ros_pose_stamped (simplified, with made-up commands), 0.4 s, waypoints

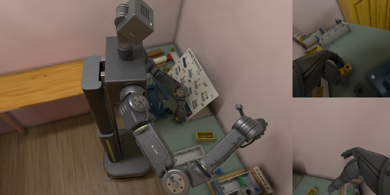R 552 -282 1319, 9 42 -90, 100 -3 8, 81, tips 13 -11 103, 20 89 104, 5 90 105, -9 34 56, -18 32 50. L 364 -16 872, -20 -5 -98, -21 98 -1, 36, tips 13 -15 104, 20 -63 105, 5 -64 105, -8 -33 55, -18 -33 50. Base. Camera 65 -600 2050, 8 55 -83, 100 -9 3
right_pose: {position: {x: 0.5522, y: -0.2824, z: 1.3191}, orientation: {x: -0.695, y: -0.684, z: -0.183, w: 0.123}}
right_gripper: {position: 0.0806}
right_thumb: {thumb_x: 0.0126, thumb_y: -0.0106, thumb_z: 0.1032}
right_index: {index_x: 0.0198, index_y: 0.0889, index_z: 0.1043}
right_middle: {middle_x: 0.0053, middle_y: 0.0896, middle_z: 0.1053}
right_ring: {ring_x: -0.0085, ring_y: 0.0339, ring_z: 0.0557}
right_little: {little_x: -0.0181, little_y: 0.0323, little_z: 0.0502}
left_pose: {position: {x: 0.3644, y: -0.0156, z: 0.8725}, orientation: {x: 0.106, y: -0.989, z: 0.014, w: 0.103}}
left_gripper: {position: 0.0364}
left_thumb: {thumb_x: 0.0129, thumb_y: -0.0146, thumb_z: 0.1045}
left_index: {index_x: 0.0203, index_y: -0.0634, index_z: 0.1053}
left_middle: {middle_x: 0.0051, middle_y: -0.0638, middle_z: 0.1050}
left_ring: {ring_x: -0.0078, ring_y: -0.0333, ring_z: 0.0550}
left_little: {little_x: -0.0177, little_y: -0.0329, little_z: 0.0502}
base: {forward: 0.0000, left: 0.0000, turn_left: 0.000}

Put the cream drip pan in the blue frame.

right_pose: {position: {x: 0.5518, y: -0.2829, z: 1.3193}, orientation: {x: -0.695, y: -0.684, z: -0.183, w: 0.122}}
right_thumb: {thumb_x: 0.0125, thumb_y: -0.0103, thumb_z: 0.1033}
right_index: {index_x: 0.0199, index_y: 0.0890, index_z: 0.1043}
right_ring: {ring_x: -0.0086, ring_y: 0.0341, ring_z: 0.0556}
right_little: {little_x: -0.0170, little_y: 0.0320, little_z: 0.0505}
left_pose: {position: {x: 0.3655, y: -0.0140, z: 0.8811}, orientation: {x: 0.108, y: -0.989, z: 0.015, w: 0.101}}
left_gripper: {position: 0.0604}
left_thumb: {thumb_x: 0.0129, thumb_y: -0.0010, thumb_z: 0.1045}
left_index: {index_x: 0.0203, index_y: -0.0777, index_z: 0.1054}
left_middle: {middle_x: 0.0051, middle_y: -0.0772, middle_z: 0.1050}
left_ring: {ring_x: -0.0078, ring_y: -0.0336, ring_z: 0.0545}
left_little: {little_x: -0.0173, little_y: -0.0330, little_z: 0.0496}
base: {forward: 0.0000, left: -0.0001, turn_left: 0.000}
